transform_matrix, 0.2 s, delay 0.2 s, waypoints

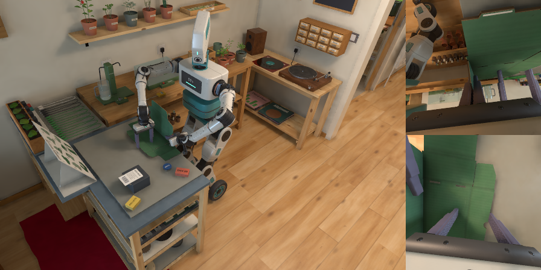R 532 -12 30, 4 -1 -100, 100 -3 4, 91. L 387 48 47, -4 -88 -47, 100 -3 -1, 3. Base. Camera 1265 1284 1307, -54 -55 -63, -74 67 5
right matrix: 0.033 0.998 0.044 0.532 0.999 -0.032 -0.006 -0.012 -0.005 0.044 -0.999 0.030; gripper: 0.091
left matrix: 0.004 0.999 -0.035 0.387 0.470 -0.033 -0.882 0.048 -0.883 -0.013 -0.470 0.047; gripper: 0.003
base: 0.000 0.000 0.000

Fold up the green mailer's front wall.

right matrix: 0.026 0.986 0.167 0.523 1.000 -0.025 -0.006 -0.009 -0.002 0.167 -0.986 0.034; gripper: 0.090
left matrix: 0.013 1.000 -0.011 0.394 0.469 -0.016 -0.883 0.048 -0.883 0.007 -0.469 0.047; gripper: 0.000
